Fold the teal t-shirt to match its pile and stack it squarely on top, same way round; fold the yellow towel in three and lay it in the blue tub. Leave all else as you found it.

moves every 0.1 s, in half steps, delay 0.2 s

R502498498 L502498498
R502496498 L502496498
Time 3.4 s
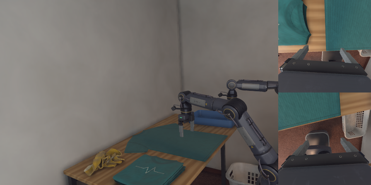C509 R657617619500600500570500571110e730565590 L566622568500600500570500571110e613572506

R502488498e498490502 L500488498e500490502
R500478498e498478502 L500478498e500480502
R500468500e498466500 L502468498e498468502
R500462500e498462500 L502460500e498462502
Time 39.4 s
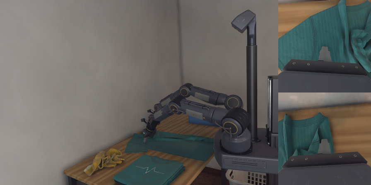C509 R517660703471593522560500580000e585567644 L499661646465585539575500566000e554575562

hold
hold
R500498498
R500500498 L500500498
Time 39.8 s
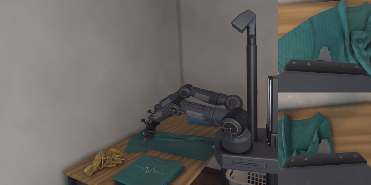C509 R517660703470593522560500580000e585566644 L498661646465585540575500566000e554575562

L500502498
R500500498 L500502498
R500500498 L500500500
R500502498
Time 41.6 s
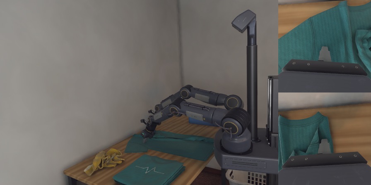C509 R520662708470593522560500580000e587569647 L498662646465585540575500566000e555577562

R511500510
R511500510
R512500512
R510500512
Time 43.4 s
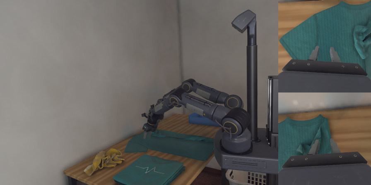C509 R525650708470593523560500580045e591556645 L507648636473592530573500569040e556555556

R496488475 L563472428490496488500
R496488475 L565474429490496488500
R496490473 L565476429490496488500
R496492475 L565480431489496490500
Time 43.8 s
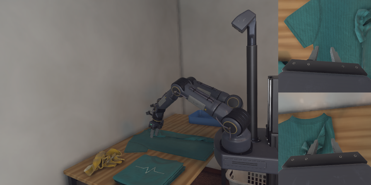C509 R524648703470593523560500580045e590552642 L520642622480596521571499571040e559541548

R496492473 L567480427489496490500
R496492473 L567482429488496488500
R496494473 L567486427488496486500
R494496471 L569490427486496486500e507472465
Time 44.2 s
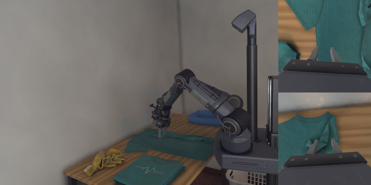C509 R523646698470593523560500580045e590550639 L535637606487598513568500573040e564530541

R496496471 L569496429486494486500
R496496469 L569500429484494484500
R498498469 L571506430485496482500
R498498469 L571510432485496480500
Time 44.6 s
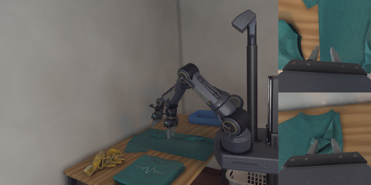C509 R521646693470593523560500580045e589547636 L547636593496600504566500575040e566524534

R496498469 L573516432485496480500
R494498469 L572520434485494482500
R497498467 L572526434485494482500
R499498467 L568532437483496479500
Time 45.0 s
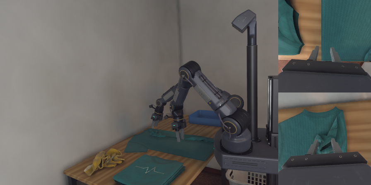C509 R521646686470593523560500580045e588545632 L564640578511599492563499578040e567523531

R498498469 L565536441483496479500
R498498475 L553532453486496484500
R499498482 L539526465492496489500
R501498490 L521514483495498493500
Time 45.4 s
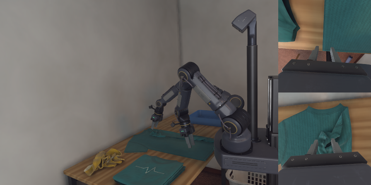C509 R520646680470593523560500580045e587543628 L576646567523596482561500580040e564526533

L507506493
hold
hold
hold
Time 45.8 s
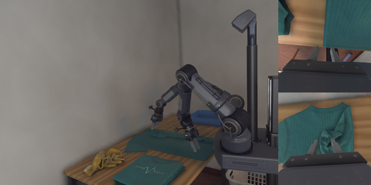C509 R520646679470593523560499580045e587543627 L579649564528594480560500580040e563527534

hold
L502500500
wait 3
R505502505500500500493
R508508513
R507518521
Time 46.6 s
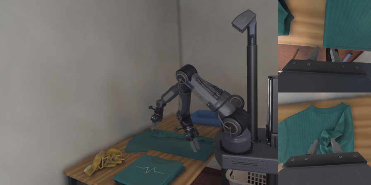C509 R520646679470593523560500580045e587543628 L579649564528594480560500580040e563527534

R505526523500500502500
R499536518
R494538511
R493532505
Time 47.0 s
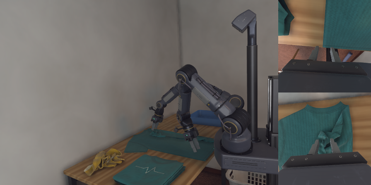C509 R521651683470593523560500580038e587548632 L579649564528594480560500580040e563527534

R496524501
hold
R500502498
hold
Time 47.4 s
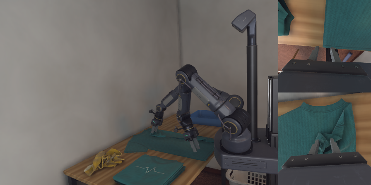C509 R519657684470593523560500580038e585552633 L579649564528594480560500580040e563527534

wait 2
R502498498500498500492
hold
R502498498500500500500
R500498498
